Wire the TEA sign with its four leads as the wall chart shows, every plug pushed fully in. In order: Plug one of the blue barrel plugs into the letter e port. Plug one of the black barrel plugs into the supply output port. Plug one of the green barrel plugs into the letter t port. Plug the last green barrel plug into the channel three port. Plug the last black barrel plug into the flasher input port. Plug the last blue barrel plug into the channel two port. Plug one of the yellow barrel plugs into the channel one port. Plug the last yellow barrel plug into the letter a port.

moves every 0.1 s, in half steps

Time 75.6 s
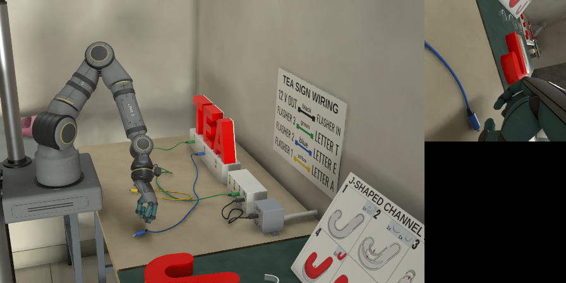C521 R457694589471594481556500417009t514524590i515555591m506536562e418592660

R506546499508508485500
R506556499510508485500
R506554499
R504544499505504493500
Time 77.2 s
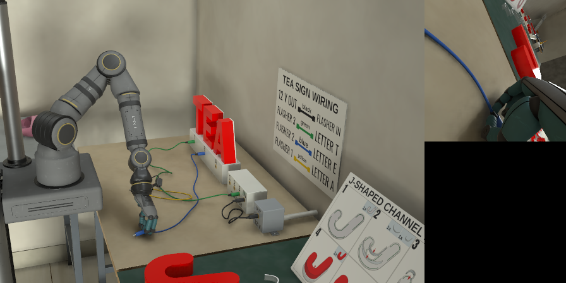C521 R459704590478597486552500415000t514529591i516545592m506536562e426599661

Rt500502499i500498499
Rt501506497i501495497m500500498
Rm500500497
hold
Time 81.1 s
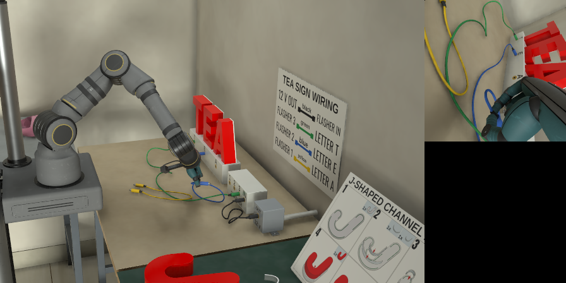C521 R497688639534594501496500600000t515530590i516545592m506537553e434597649

R541530533502434500500
R538536527500452500500
R533538520
R522528511500486498500
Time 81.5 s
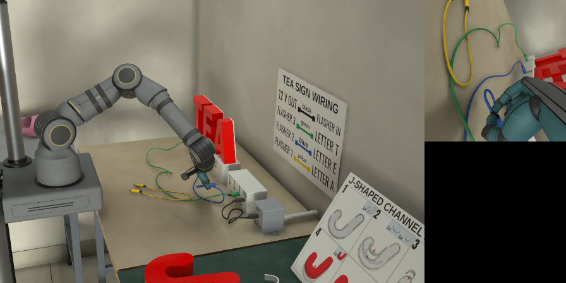C521 R503692644532594511468500595000t515530590i516545592m506537553e442606647

hold
hold
R502500500
hold
hold
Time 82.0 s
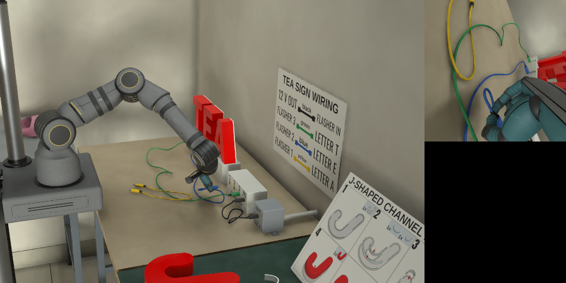C521 R505695645532594512465500594000t515530590i516545592m506537553e443608647

R518500498502504498500
R536502495503508496500
R554506495503512494500
R560506494503512494500
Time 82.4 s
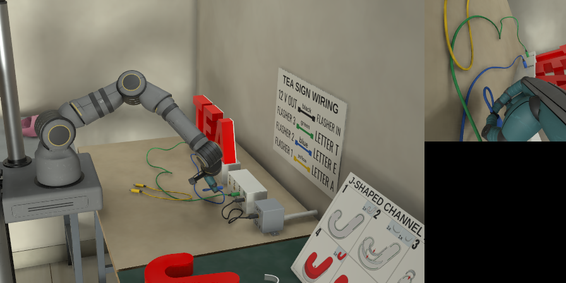C521 R510696644534593512468500595000t515530590i516545592m506537553e445610645

R554504499503510494500
R545502502
R535500505
R525500505
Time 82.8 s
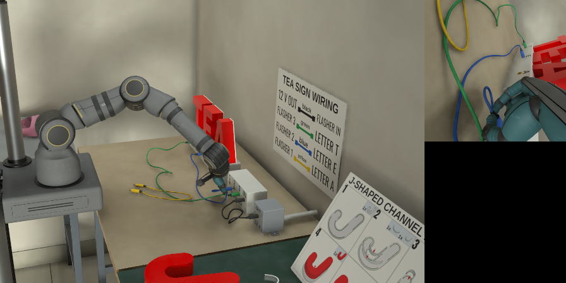C521 R517696645537592511471499596000t515530590i516545592m506537553e447614643

R517500504500502500500
hold
hold
hold
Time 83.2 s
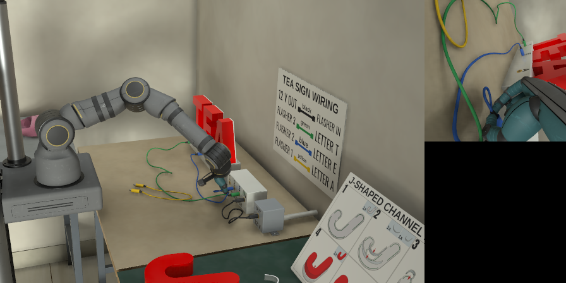C521 R517696645537592511472500596000t515530590i516545591m506537553e448615642

hold
R511500505500498498500
R513500506500496500500
R517500508
R519498510500496500500
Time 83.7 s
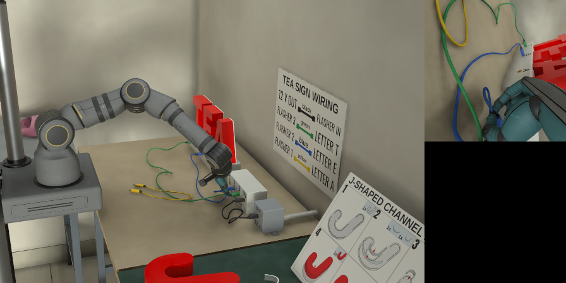C521 R518696645536592512471500596000t515530590i516544591m506537553e448616642

R521498509500496500500
R517500508500496500500
hold
R515498508
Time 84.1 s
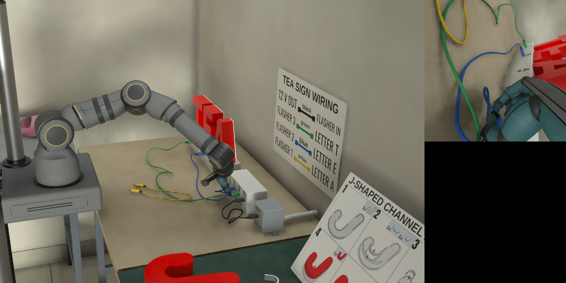C521 R519696645536593512469500595000t515529590i516544590m506537553e449617641

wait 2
R511498507t500505499i500498500
R507498505t499501500i499503501m500500504
R503498506t499496500i498509501m500498506
R499498506t499495501i498511501m500498507
R492496503500498500500t498494501i498510501m499500506
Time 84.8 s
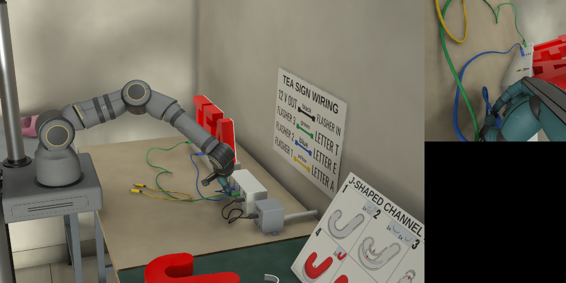C521 R519696646536592512469500595004t516527590i515551591m506536559e449616642

R488492500i499505500
R479476495t497497500i500501500
R468456490500494500500
R448438489500480502500t499500500
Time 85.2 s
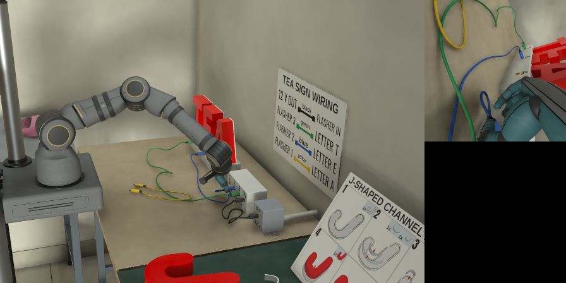C521 R517695646536592512468500595011t514523591i514556592m505536562e447613643

R430432489500462502500t501501500
R418442493498442502500e477464511
R413460499498428502500
R416480503499420504500
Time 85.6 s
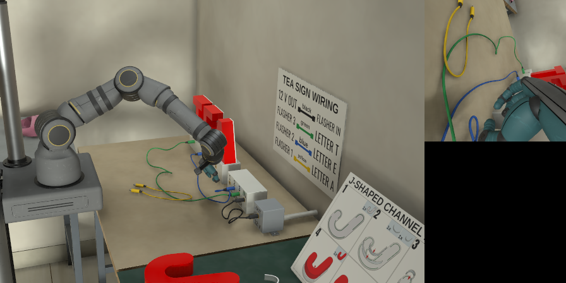C521 R506685645533592520447500585010t514523591i515555592m505536562e443606644

R420492507499416504500
R424498506497414504500
R424500508496414503500
R427502510496414503500
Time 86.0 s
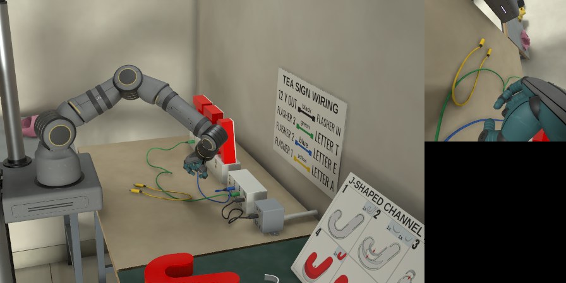C521 R493684646520593530416501554010t515523591i515555592m505536562e442606647

R427502510496414503500
R427502512496414503500
R427502512496414503500
R427502512496416503500
